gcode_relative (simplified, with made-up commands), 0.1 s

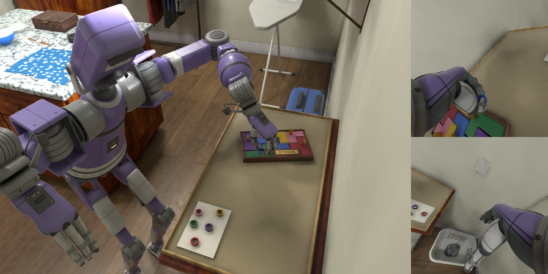R 378 -339 298, 0 0 -100, 100 0 0, 96, tips 15 -12 123, 21 106 124, 4 106 125, -13 107 122. L 487 281 94, 0 0 -100, -99 10 0, 18, tips 15 -28 125, 24 -61 125, 6 -61 125, -10 -43 56. Base. Camera 818 -436 854, -47 58 -67, 81 59 -5

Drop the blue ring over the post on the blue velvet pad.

T2 G91 G1 X-2.7 Y27.4 Z-0.2 A0.0 B0.0 C0.0 S3.1
